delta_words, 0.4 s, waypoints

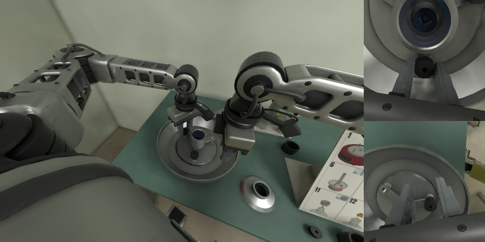R 119 293 181, 0 100 0, -23 0 -97, 34. L 12 358 306, 0 100 1, -83 0 -56, 27. Base. Head 35 45. Camera 491, 0 71 71, 100 0 0

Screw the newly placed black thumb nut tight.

R up 1 L right 2 near 2 cw 52 close 26 B500500500
